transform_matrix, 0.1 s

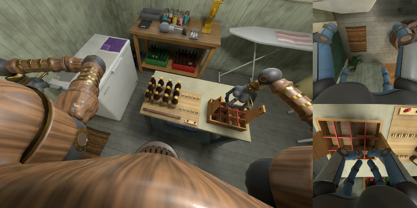R 549 -451 206, -1 4 -100, 74 67 2, 28, tips 0 -23 179, 24 0 179, 0 24 179, -25 0 179. L 334 810 238, -1 0 -100, 61 -80 0, 195, tips 0 110 179, 110 0 179, 0 -110 179, -110 0 179. Base. Camera 99 12 879, 45 9 -89, 19 -98 0
right matrix: -0.667 0.745 -0.007 0.549 0.744 0.667 0.036 -0.451 0.031 0.019 -0.999 0.206; gripper: 0.028; thumb: 0.000 -0.023 0.179; index: 0.024 0.000 0.179; middle: 0.000 0.024 0.179; ring: -0.025 0.000 0.179
left matrix: 0.796 0.606 -0.006 0.334 0.606 -0.796 -0.002 0.810 -0.006 -0.002 -1.000 0.238; gripper: 0.195; thumb: 0.000 0.110 0.179; index: 0.110 0.000 0.179; middle: 0.000 -0.110 0.179; ring: -0.110 0.000 0.179
base: 0.000 0.000 0.000

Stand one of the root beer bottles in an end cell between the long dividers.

right matrix: -0.667 0.745 -0.012 0.549 0.744 0.667 0.039 -0.452 0.037 0.017 -0.999 0.224; gripper: 0.027; ring: -0.024 0.000 0.179
left matrix: 0.796 0.606 -0.006 0.334 0.606 -0.796 -0.003 0.810 -0.006 -0.001 -1.000 0.238
